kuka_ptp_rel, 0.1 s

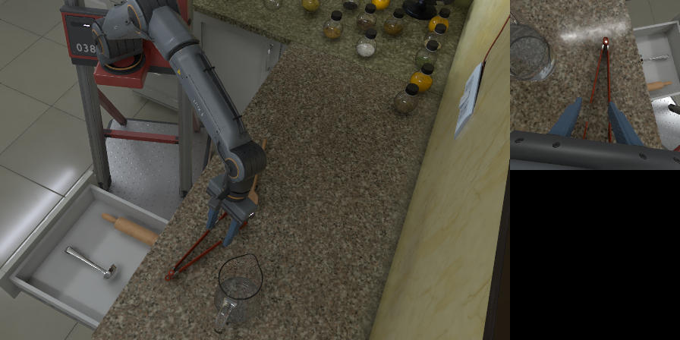R joints -38 43 71 -15 66 -93, 677 395 905, 17 -18 -97, -68 -74 2, 57. Torso joints 540. Camera 1206 435 1956, -58 3 -82, -6 99 8

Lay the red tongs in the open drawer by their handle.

PTP_REL {A1 2.47, A2 0.78, A3 -1.54, A4 3.79, A5 1.09, A6 -4.80}
